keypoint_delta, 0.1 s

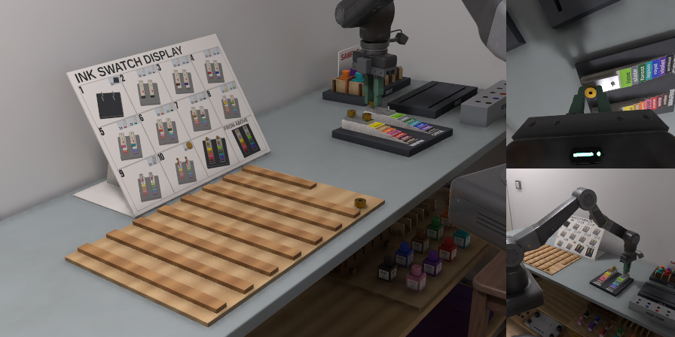R 282 500 1673, 0 100 0, 58 0 -81, 20. Base. Camera 566, -2 37 93, 100 4 0

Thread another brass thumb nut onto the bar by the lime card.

R501502500520500487479500513 B500500500
